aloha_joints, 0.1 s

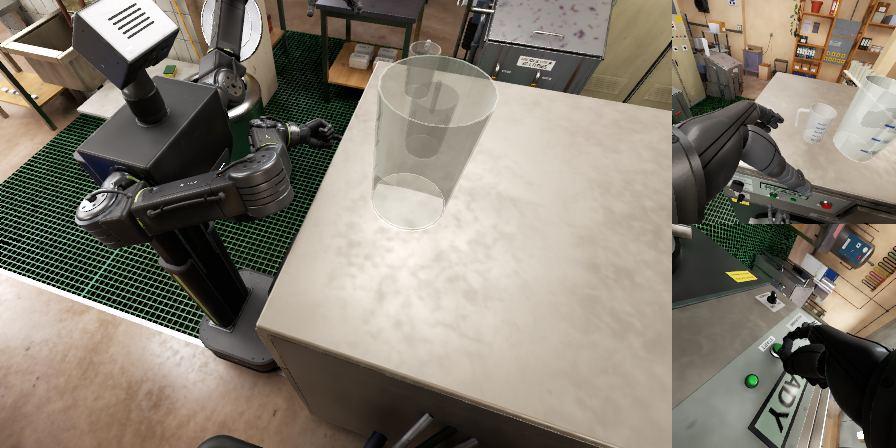R joints 107 -16 -106 114 22 -81 23, 383 228 1276, 97 0 -22, -4 98 -17, 0, tips 28 65 79, 24 92 102, 5 33 54, -8 31 50, -19 31 46. L joints 33 119 19 115 124 -66 81, 363 273 1596, 37 -65 -66, -88 -48 -1, 81, tips 13 10 103, 18 -89 104, 3 -89 105, -11 -90 102, -24 -88 86. Torso joints 927. Camera 603 -439 1927, -18 53 -83, 95 31 -1
[0.573, 2.082, 0.340, 2.004, 2.161, -1.147, 1.418, 1.00, 0.013, 0.010, 0.103, 0.018, -0.089, 0.104, 0.003, -0.089, 0.105, -0.011, -0.090, 0.102, -0.024, -0.088, 0.086, 1.869, -0.272, -1.845, 1.990, 0.378, -1.416, 0.406, 0.00, 0.028, 0.065, 0.079, 0.024, 0.092, 0.102, 0.005, 0.033, 0.054, -0.008, 0.031, 0.050, -0.019, 0.031, 0.046, 0.927]

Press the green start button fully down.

[0.568, 2.084, 0.340, 2.004, 2.160, -1.143, 1.419, 1.00, 0.013, 0.010, 0.103, 0.018, -0.089, 0.104, 0.003, -0.089, 0.105, -0.011, -0.090, 0.102, -0.024, -0.088, 0.086, 1.916, -0.290, -1.875, 1.985, 0.396, -1.412, 0.453, 0.00, 0.028, 0.065, 0.079, 0.024, 0.092, 0.102, 0.005, 0.033, 0.054, -0.008, 0.032, 0.049, -0.018, 0.031, 0.045, 0.928]
